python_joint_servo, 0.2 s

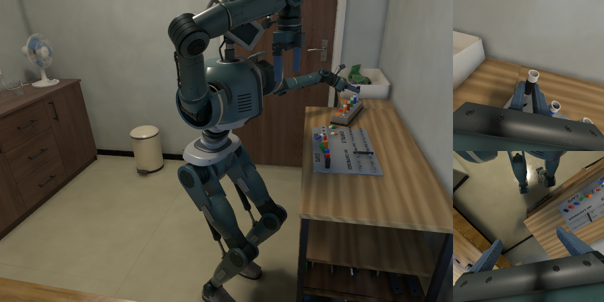R joints 155 32 -111 97 -35 102 -120, 327 -131 1239, 0 0 -100, 0 100 0, 110. L joints 151 123 -119 55 -76 46 -60, 294 842 914, 85 35 -39, 38 -93 0, 16. Torso joints 352. Base. Camera 751 -1028 1486, -53 72 -45, 82 57 -5
right.servo_j([2.706, 0.555, -1.942, 1.689, -0.617, 1.772, -2.095])
right.gripper.move(0.110)
left.servo_j([2.641, 2.140, -2.073, 0.954, -1.333, 0.809, -1.039])
left.gripper.move(0.016)
torso.move(0.352)
base.move(0.000, 0.000, 0.000)

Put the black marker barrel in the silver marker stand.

left.servo_j([2.657, 2.145, -2.088, 0.939, -1.325, 0.808, -1.062])
left.gripper.move(0.000)
